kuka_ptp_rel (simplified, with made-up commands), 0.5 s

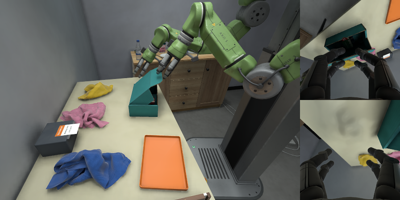R joints 4 -23 46 83 152 86 66, 555 -241 840, 55 -8 -83, 10 99 -3, 90, tips 18 -53 146, 18 53 147, -18 53 147, -18 -53 147. L joints -43 -10 25 115 32 -136 -28, 423 -18 922, 47 -2 -88, 35 92 17, 24, tips 18 20 147, 18 -20 147, -18 -20 147, -18 20 147. Torso joints 708. Base. Camera 473 572 1179, 2 -82 -57, -100 -2 0

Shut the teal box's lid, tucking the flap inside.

R: PTP_REL {A1 -0.36, A2 14.40, A3 -0.05, A4 -14.84, A5 -1.83, A6 11.10, A7 -7.57}
R: GRIP(89.6)
L: PTP_REL {A1 -0.20, A2 -0.18, A3 0.09, A4 0.18, A5 -0.05, A6 -0.13, A7 0.20}
L: GRIP(23.9)
